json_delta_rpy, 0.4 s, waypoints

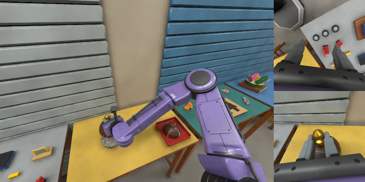R 546 -85 1009, 89 13 -44, 14 -99 0, 27. L 321 360 1056, 0 0 -100, 71 71 0, 70. Base. Head -29 36. Camera 126 -42 1483, 71 -39 -58, -48 -88 0

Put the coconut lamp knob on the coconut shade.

{"right": {"position": {"x": 0.1, "y": 0.1, "z": -2.1}, "grip": 0.53}, "left": {"position": {"x": 0.5, "y": 0.1, "z": -0.2}}, "base": {"forward": 0.3, "left": 0.0, "turn_left": 0.0}}
